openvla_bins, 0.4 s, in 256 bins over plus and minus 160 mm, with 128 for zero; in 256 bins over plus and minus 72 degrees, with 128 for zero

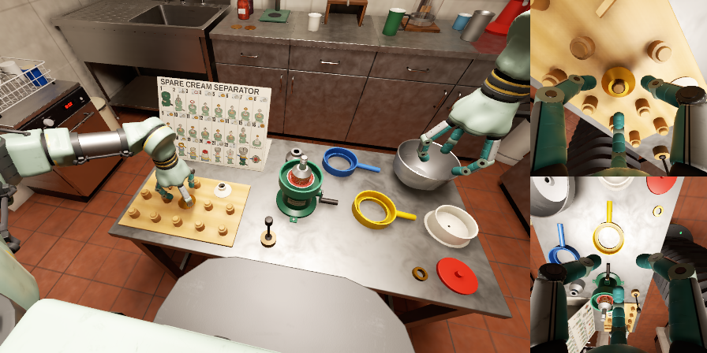R 383 -41 477, 0 64 77, -61 61 -51, 54, tips 0 -35 147, 30 17 147, -30 17 146. L -262 57 712, 1 64 77, 38 -71 59, 67, tips 0 41 147, 36 -21 147, -36 -20 146. Base. Head 11 50. Camera 1411, 0 -64 -77

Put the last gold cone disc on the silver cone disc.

128 128 128 128 128 128 97 128 128 128 128 128 128 128 128 128 128 141 144 128 128 128 120 128 128 128 128 128 128 128 128 128 128 128 128 128 128
